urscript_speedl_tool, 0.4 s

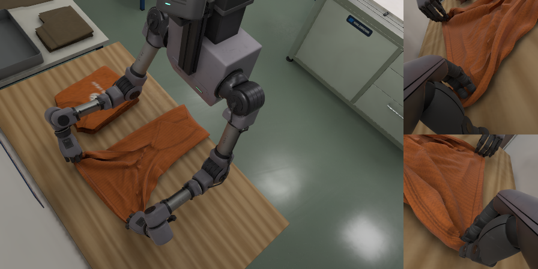R -348 1323 669, 0 100 0, 57 0 -82, 0, tips 15 35 125, 21 49 125, 5 51 126, -11 47 122, -28 49 109. L -33 1338 381, 0 100 0, 78 0 -63, 56, tips 15 -11 124, 24 -83 125, 5 -81 126, -14 -83 122, -35 -82 109. Base. Camera 1362, 14 84 53, 99 -16 0

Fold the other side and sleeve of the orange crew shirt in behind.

speedl(in_tool([0.000, 0.000, 0.000, 0.00, 0.00, 0.00]), a=5) # right
rq_move(255) # right
set_thumb([0.000, 0.000, 0.000]) # right
set_index([0.000, 0.000, 0.000]) # right
set_middle([0.000, 0.000, 0.000]) # right
set_ring([0.000, 0.000, 0.000]) # right
set_little([0.000, 0.000, 0.000]) # right
speedl(in_tool([0.003, -0.013, -0.049, 0.00, 0.00, 0.00]), a=5) # left
rq_move(150) # left
set_thumb([0.000, -0.013, 0.000]) # left
set_index([-0.002, 0.017, 0.000]) # left
set_middle([0.000, 0.015, 0.001]) # left
set_ring([0.002, 0.017, 0.000]) # left
set_little([0.003, 0.015, 0.000]) # left
set_base([0.000, 0.000, 0.000])
